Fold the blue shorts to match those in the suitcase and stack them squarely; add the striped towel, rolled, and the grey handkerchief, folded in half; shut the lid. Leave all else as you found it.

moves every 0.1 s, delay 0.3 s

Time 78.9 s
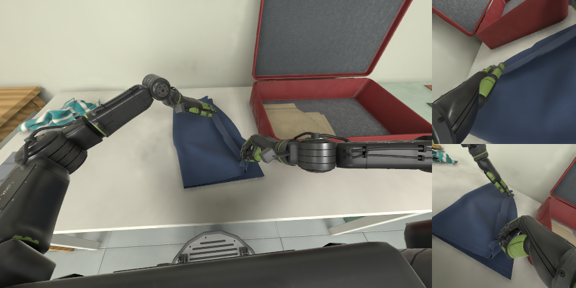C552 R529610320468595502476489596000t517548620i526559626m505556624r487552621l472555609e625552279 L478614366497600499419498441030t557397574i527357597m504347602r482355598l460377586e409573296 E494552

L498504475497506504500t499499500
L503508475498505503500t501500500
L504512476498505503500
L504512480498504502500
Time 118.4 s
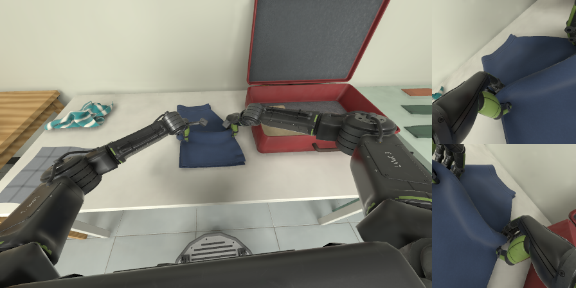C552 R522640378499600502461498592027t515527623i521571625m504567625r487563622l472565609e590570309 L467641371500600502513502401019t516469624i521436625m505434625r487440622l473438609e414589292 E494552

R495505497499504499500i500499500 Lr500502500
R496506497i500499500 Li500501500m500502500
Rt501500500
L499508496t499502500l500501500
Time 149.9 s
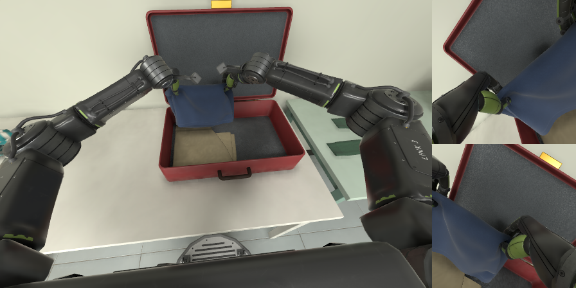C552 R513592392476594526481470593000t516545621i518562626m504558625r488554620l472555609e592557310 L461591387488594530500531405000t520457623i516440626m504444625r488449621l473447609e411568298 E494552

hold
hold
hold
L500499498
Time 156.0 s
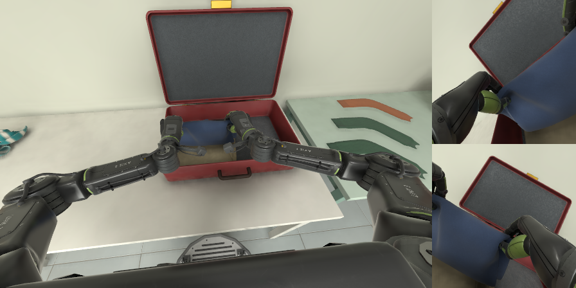C552 R515616366469575558485436575000t516545621i518562626m504558625r488554620l472555609e606587291 L464615361487576564501564423000t520457623i516440626m503445625r488449621l473447609e400592280 E494552

R500500498499500499500 L500500498498500500500
R500502496496500499500 L500503496495500500500
R500505494493500499500 L500505494493500500500
R501507493491500498500 L501507493491500500500
R501508492491500498500 L501508492490501500500
R501508491490500498500 L501508491490501500500
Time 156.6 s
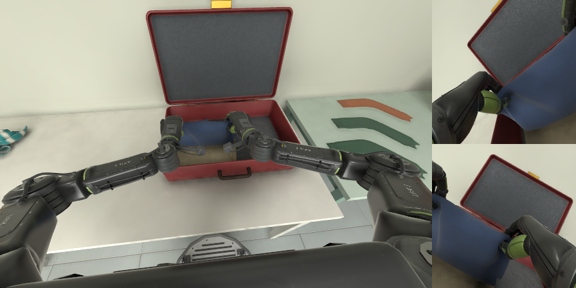C552 R515617365470578555485439578000t516545621i518562626m504558625r488554620l472555609e606586291 L464617360487579560501560420000t520457623i516440626m503445625r488449621l473447609e400592280 E494552

R500508491490500498500 L500508491490500500500
R500508491490499497500 L500508492490500500500
R500509491490499497500e499491506 L500509492490500500500e501495504
R501508491491500498500e499491506 L501510491490500500500
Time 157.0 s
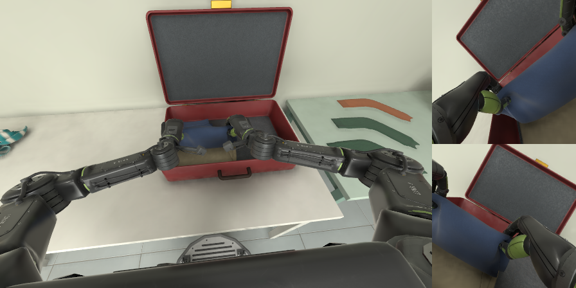C552 R516621361472586543483452586000t516545621i518562626m504558625r488554620l472555609e606584292 L464621356487587548500548412000t520457623i516440626m503445625r488449621l473447609e400591280 E494552

R501509491490500498500e499494504 L501510491490500500500
R501510491490500498500e498495504 L500509491490500500500
R501509491490500498500e497496504 L500509491490500500500
R501510490490500498500e497497504 L501510490490500500500
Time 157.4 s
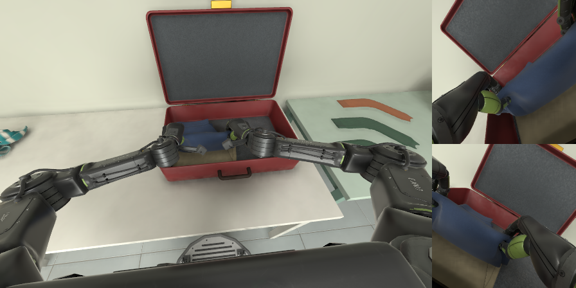C552 R516626357475592530481465592000t516545621i518562626m505558625r488554620l472555609e606581294 L465626352488593534500534406000t520457623i516440626m503445625r488449621l473447609e400590282 E494552

R501510490490500498500 L501510490490500500500
R501510491491500498500 L501510490490499500500
R501508493492500498500 L500508492492500500500
R500505494494500498500 L500506494494500500500
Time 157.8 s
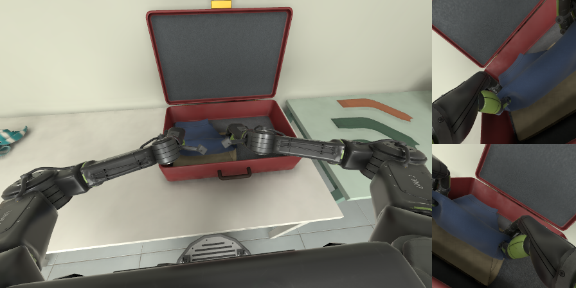C552 R516631353477596515480480596000t516545621i518562626m505558625r488554620l472555609e605579296 L465631348488597519500520402000t520457623i516440626m503445625r488449621l473447609e401590282 E494552

R500502496 L500503496
hold
hold
hold
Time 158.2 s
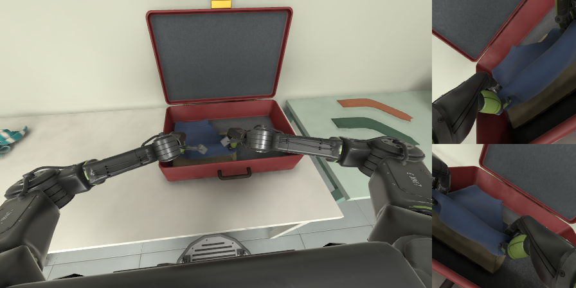C552 R517634350480598505480491598000t516545621i518562626m505558625r488554620l472555609e604579297 L465634345488599509500509400000t520457623i516440626m503445625r488449621l473447609e402590283 E494552

R500501497498500500500 L500501497498500500500
R500503495495500499500 L500503495496500500500
R501506493493500498500 L500505494493500500500
R501507492492501498500 L500507493491500500500
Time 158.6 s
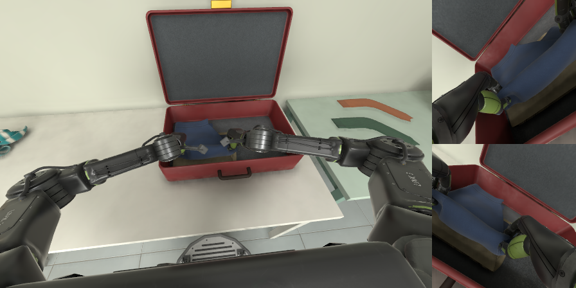C552 R517635349480598504480492598000t516545621i518562626m505558625r488554620l472555609e604579297 L465635344488599507500507400000t520457623i516440626m503445625r488449621l473447609e402590283 E494552

R500507492491501498500 L500507493491500500500
R500507492490500498500 L501507492491500500500
R501506493490500498500 L501507493490499500500
R500506493490500498500t504526486 L501506493490500500500
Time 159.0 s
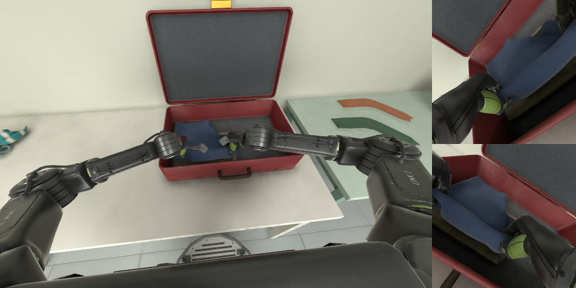C552 R517638346482598492481504598000t516545621i518561626m505558625r488554620l472555609e603578298 L465638341488599496500496400000t520457623i516440626m503445625r488449621l473447609e403590284 E494552

R500506494491500498500 L500506494490500500500
R500505495491500498500 L500506495490500500500
R501504496492500499500 L500504496492500500500
R500502497494500499500 L500503496494500500500
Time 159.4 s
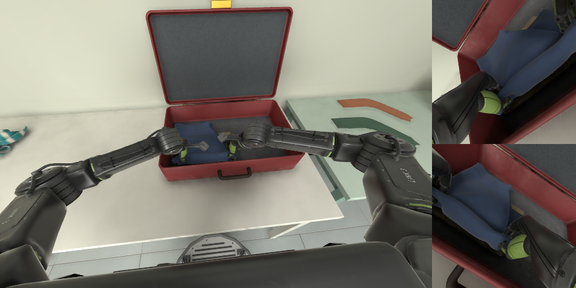C552 R517641343485596478481519596000t516545622i518561626m505558625r488554620l472555609e600578300 L466641338488597481500481402000t520457623i516440626m503445625r488449621l473447609e405590285 E494552

R500501497
L500502497
hold
hold
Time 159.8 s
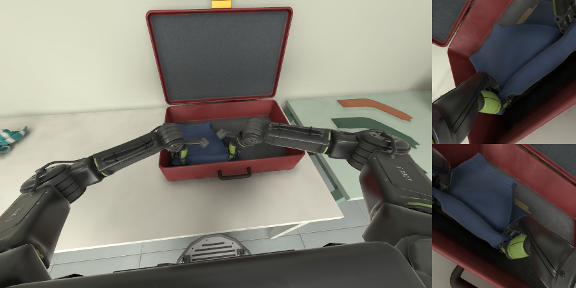C552 R517643342486594470481527594000t516545622i518561626m505558625r488554620l472555609e599578301 L466642337488596473500473404000t520457623i516440626m503444625r488449622l473447609e406590286 E494552

hold
R500500499
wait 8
R500499499499500499500 L499501498498500500500i504522491
R500498500497499499500t503520490i502482493m500493497r500501501l500502500 L499501498497500500500t499475488i504520493m501506497r500498500l499498500
R500497501496499499500t501504498i502491497m500499499r500505501l500506500 L499501498496499501500t496493496i505510497m501500499r499493500l500495500
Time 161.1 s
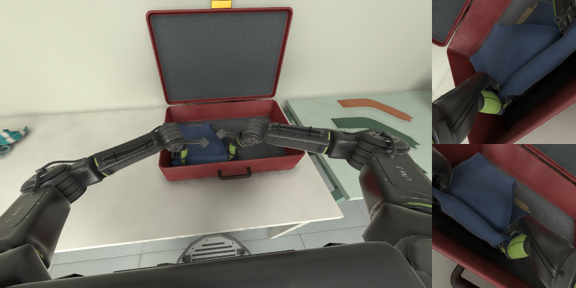C552 R517643342486594470481527594000t516545622i518561626m505558625r488554620l472555609e599578301 L466642337488596473500473404000t520457623i516440626m503445625r488449622l473447609e406590286 E494552

R499496500495500499500t499489502i502500499m499505500r499509502l500506500e495494506 L499500498495499501500t495507500i504501499m500495500r500490500l499492500e504495505
R499496500495500499500t498483503i501505500m500508501r499510501l500509500 L500499498494500500500t494514501i503494499m500490500r500492499l500492500
R499496500495500499500t498485502i501505500m500506501r500506501l500507500 L501498498494500500500t494510501i502496500m500494501r500494500l500493500
R500496499494500499500t500488500i500508500m500507500r500507500l500509500 L501497499494500500500t495514500i502490500m501492501r500491500l500490500
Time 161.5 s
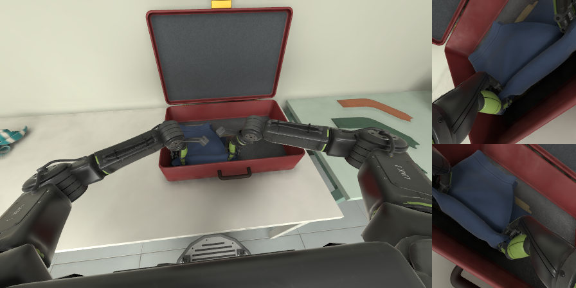C552 R518642342488593464481533593004t516541622i521561625m504559624r488559621l472560609e598576303 L465642337488594468501467405005t520462624i520440626m504442625r487443621l472442609e407589288 E494552

R500496499494500499500t500495500i500505500m500504500 L500496500494500500500t497511499i501491500r500492501l500492500
R500497499495500498500i500503500 L500497499495500500500t498509499i501492500m500496500
R499497499495500499500r500501500 L500498498495500500500t501499500i500495500
R499498498495500499500t500501500 L500498498494500500500t502496500m500501499r500503500l500503500
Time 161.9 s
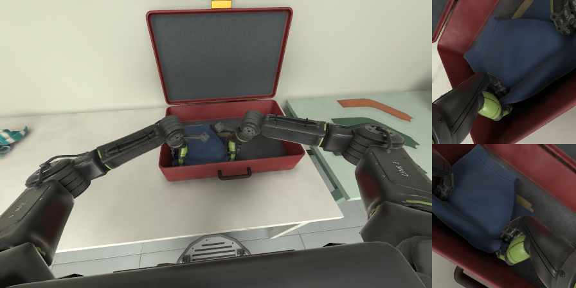C552 R518641342489589457482541589029t515524624i521569625m504568625r487569622l472570609e595575304 L466641336488590459501459409031t513478624i522432625m504432626r488432621l472431610e409588290 E494552

R500498497495500499500 L500498497494500500500t502487499i499504500m500504499r500505500l500504500
R501498496495500499500 L500499496495500500500t502479495i499511498m500506498
R500499495495500499500 L500499496495500500500t503473492i499515497m500507498
R500499496495500499500 L500499496496500500500t502484495i500510498m500506499r500503500l500503500
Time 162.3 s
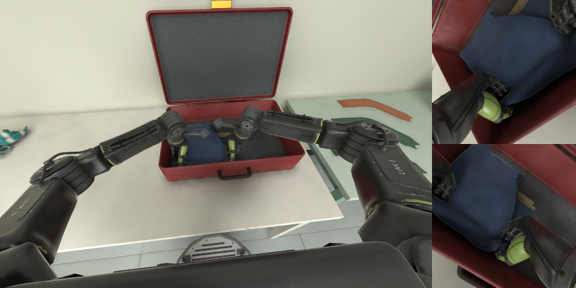C552 R517640341491586450483548586029t515525624i521569625m504569625r487570622l472571609e593575305 L466641335488586451501451413030t515475624i521428625m504433625r488434622l472432609e411588291 E494552

R500499497496500499500 L500499496497500500500t500497500i500504500m500504500r500504500l500504500
Lt499504502i500502500r500504500l500504500
Lt499505502m500502500r500504500l501504500
L500499499t499504501i500501500r500504500
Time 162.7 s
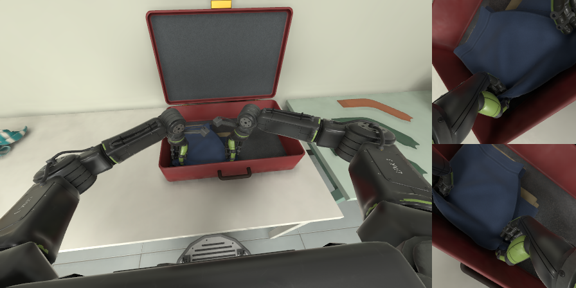C552 R518640339492582444484555582029t515525624i521569625m504569625r487570622l472571609e592575306 L466640334488583446501446416006t517458620i521437624m504438624r488437622l472436609e412588291 E494552

Lt499503501
Lt500503501i500499501m500500501l500501500
Lt500503501
Ll500501500
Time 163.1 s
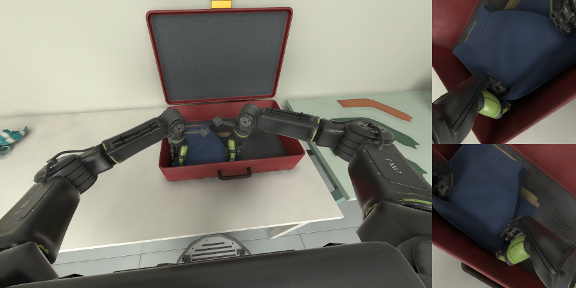C552 R518640339492582443484555582029t515525624i521569625m504569625r487570622l472571609e592575306 L466640334488583446501445416013t516466623i521437625m504439625r487442622l473440609e412588291 E494552

Lm500501500r500501499
Rt500497500i500502500m500503500r500502500l500503500 Ll500501500
R500497499i500503500r500503500 L500496500t500502500i500499500m500499500r500499500l500498500
R500493499501500500500i500502500 L500491500500501499500m500498500r500496500l500496500
R500487500504500500500t500496500i500504500m500504500r500504500l500504500 L500486502503501499500t499512501i500489500m500487500r500488500l500486500
R499482502507500501500t500498500i500502500m500502500r500502500l500502500 L499481503507500500500t499505501i500495500m500493500l500493500
R499479504509500502500t500494500i500505500m500505500r500505500l500506500 L499479504509500500500t500512500i500489500m500487500r500486500l500488500
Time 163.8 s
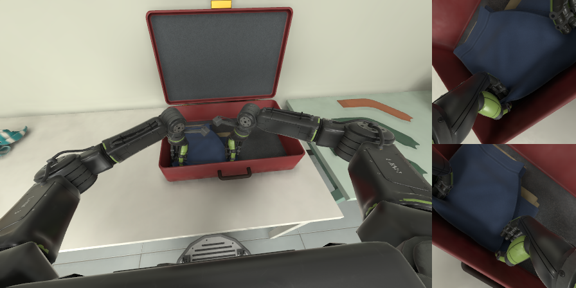C552 R518639339492582444484554582034t515522624i521572625m504571625r487572622l472574609e592575306 L466639334488583446500445416017t516469624i521436625m504438625r487441622l473439609e412587292 E494552

R499479505511500502500t501498500i500502500m500502500r500502500l500502500 L499479505511500500500t500501500i500499500m500498500r500496500l500496500
R499480506511500503500t501496500i500504500m500504500r500504500l500504500 L499480507512500500500t500508500i500493500m500493500r500491500l500490499
R499481507512499503500t500498500i500502500m500502500r500502500l500501500 L499482507512500500500t500501500i500499500m500499500r500498500l500497499
R500483508512500502500t500496500i500503500m500504500r500503500l500503500e507491498 L499483507512500500500t500506500i500495500m500494500r500494500l500493500
